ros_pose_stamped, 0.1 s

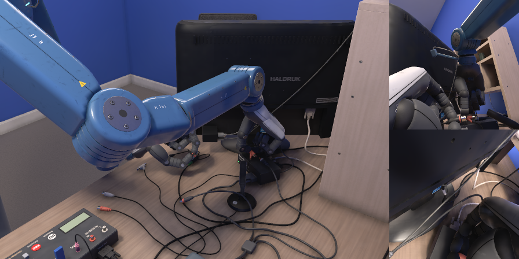R 778 -62 52, -28 5 -96, 95 16 -27, 0, tips 25 54 154, 27 76 156, 9 64 90, -14 60 80, -31 59 73. L 605 -80 72, 85 -25 -46, -52 -35 -78, 0, tips 25 -55 153, 26 -78 156, 9 -64 89, -15 -61 80, -31 -59 72. Camera 480 -973 659, 12 87 -48, 99 -13 0
right_pose: {position: {x: 0.7776, y: -0.0621, z: 0.0521}, orientation: {x: -0.644, y: -0.752, z: 0.073, w: 0.121}}
right_gripper: {position: 0.0000}
right_thumb: {thumb_x: 0.0247, thumb_y: 0.0543, thumb_z: 0.1541}
right_index: {index_x: 0.0268, index_y: 0.0765, index_z: 0.1563}
right_middle: {middle_x: 0.0090, middle_y: 0.0638, middle_z: 0.0897}
right_ring: {ring_x: -0.0141, ring_y: 0.0604, ring_z: 0.0797}
right_little: {little_x: -0.0310, little_y: 0.0591, little_z: 0.0726}
left_pose: {position: {x: 0.6050, y: -0.0798, z: 0.0721}, orientation: {x: -0.666, y: 0.534, z: -0.481, w: 0.200}}
left_gripper: {position: 0.0000}
left_thumb: {thumb_x: 0.0249, thumb_y: -0.0549, thumb_z: 0.1532}
left_index: {index_x: 0.0262, index_y: -0.0779, index_z: 0.1560}
left_middle: {middle_x: 0.0095, middle_y: -0.0644, middle_z: 0.0886}
left_ring: {ring_x: -0.0147, ring_y: -0.0607, ring_z: 0.0795}
left_little: {little_x: -0.0313, little_y: -0.0591, little_z: 0.0724}

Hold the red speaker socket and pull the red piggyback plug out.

right_pose: {position: {x: 0.7776, y: -0.0627, z: 0.0501}, orientation: {x: -0.644, y: -0.752, z: 0.072, w: 0.121}}
right_gripper: {position: 0.0001}
right_thumb: {thumb_x: 0.0257, thumb_y: 0.0593, thumb_z: 0.1521}
right_index: {index_x: 0.0278, index_y: 0.0715, index_z: 0.1543}
right_middle: {middle_x: 0.0090, middle_y: 0.0638, middle_z: 0.0887}
right_ring: {ring_x: -0.0143, ring_y: 0.0608, ring_z: 0.0793}
right_little: {little_x: -0.0303, little_y: 0.0586, little_z: 0.0732}
left_pose: {position: {x: 0.6053, y: -0.0797, z: 0.0719}, orientation: {x: -0.666, y: 0.534, z: -0.480, w: 0.200}}
left_thumb: {thumb_x: 0.0286, thumb_y: -0.0720, thumb_z: 0.1444}
left_index: {index_x: 0.0302, index_y: -0.0602, index_z: 0.1449}
left_middle: {middle_x: 0.0095, middle_y: -0.0644, middle_z: 0.0885}
left_ring: {ring_x: -0.0142, ring_y: -0.0604, ring_z: 0.0795}
left_little: {little_x: -0.0306, little_y: -0.0591, little_z: 0.0726}
